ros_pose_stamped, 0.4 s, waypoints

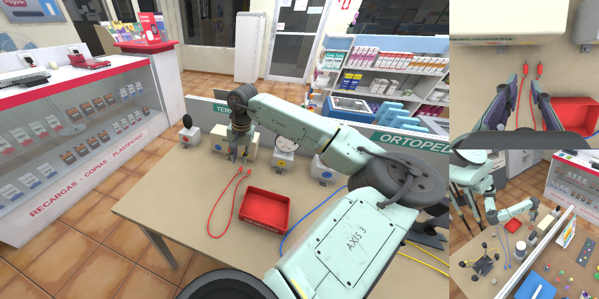R 699 -39 90, 6 -2 -100, -35 -94 0, 26. Base. Camera 241 3 518, 76 3 -64, 3 -100 0
pose: {position: {x: 0.6994, y: -0.0386, z: 0.0900}, orientation: {x: 0.984, y: -0.177, z: 0.032, w: 0.005}}
gripper: {position: 0.0260}
base: {forward: 0.0000, left: 0.0000, turn_left: 0.000}

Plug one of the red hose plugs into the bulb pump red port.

pose: {position: {x: 0.7052, y: -0.0424, z: 0.0577}, orientation: {x: 0.984, y: -0.177, z: 0.034, w: 0.005}}
base: {forward: -0.0001, left: -0.0002, turn_left: 0.000}
